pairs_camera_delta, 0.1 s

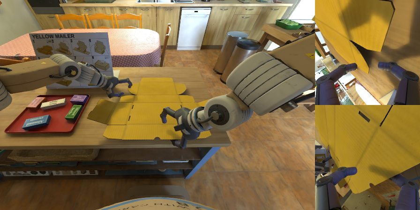R 33 90 428, -45 33 83, 39 91 -15, 45, tips 0 -31 130, 0 31 131. L -173 -82 670, 52 19 83, -76 55 35, 45, tips 0 31 130, 0 -30 131. Base. Head 0 48. Camera 484, 0 -67 -75

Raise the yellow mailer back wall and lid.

R: position x=+0 y=-16 z=-13 rotation rx=-0.2 ry=+0.2 rz=+0.0 grip=-1 thumb thumb_x=+0 thumb_y=+0 thumb_z=+0 index index_x=+0 index_y=+0 index_z=+0 | L: position x=+22 y=-4 z=+8 rotation rx=+1.1 ry=+1.1 rz=-3.0 grip=+1 thumb thumb_x=+0 thumb_y=-1 thumb_z=+0 index index_x=+0 index_y=-1 index_z=+0 | base forward=+0 left=+0 turn_left=+0.0
